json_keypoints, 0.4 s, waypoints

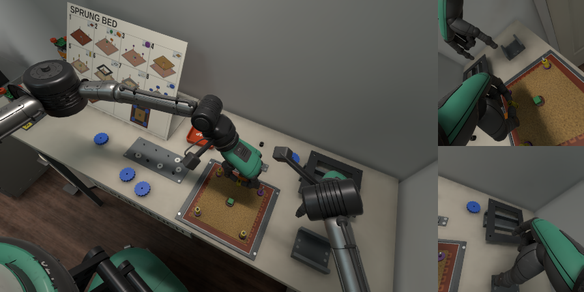R 561 -268 105, 0 1 -100, 98 -19 -1, 59, tips 15 -3 124, 15 97 125, 6 43 74, -10 40 66, -21 39 60. L 501 -103 56, -1 0 -100, -24 97 0, 1, tips 17 -34 106, 19 -57 108, 7 -44 67, -10 -41 59, -21 -40 54. Base. Camera 257 -211 603, 45 34 -83, 65 -76 4
{"right": {"points": [561.7, -268.4, 224.6, 522.6, -260.0, 104.8, 599.8, -275.3, 104.4], "thumb": [14.8, -3.3, 124.5], "index": [15.2, 97.1, 125.2], "middle": [6.4, 43.5, 74.1], "ring": [-9.8, 40.4, 66.1], "little": [-21.5, 39.2, 59.6]}, "left": {"points": [502.3, -103.0, 175.7, 498.8, -92.4, 55.7, 503.9, -113.0, 55.6], "thumb": [17.5, -34.0, 106.2], "index": [18.6, -56.9, 107.9], "middle": [6.7, -43.5, 66.8], "ring": [-10.2, -41.2, 59.3], "little": [-21.3, -40.3, 54.1]}, "base": [0.0, 0.0, 0.000]}

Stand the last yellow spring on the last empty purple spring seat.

{"right": {"points": [561.7, -268.4, 225.4, 522.8, -259.9, 105.6, 599.8, -275.2, 105.3], "thumb": [14.9, -2.7, 124.5], "index": [14.5, 97.8, 125.3], "middle": [6.4, 43.5, 74.2], "ring": [-9.8, 40.4, 66.2], "little": [-21.3, 39.6, 59.0]}, "left": {"points": [536.2, -156.1, 182.3, 534.9, -147.2, 62.2, 539.7, -166.6, 62.4], "thumb": [18.2, -36.3, 105.1], "index": [19.5, -54.2, 106.9], "middle": [6.7, -43.5, 66.7], "ring": [-10.4, -41.5, 59.0], "little": [-21.1, -40.1, 54.8]}, "base": [0.0, -0.1, 0.000]}
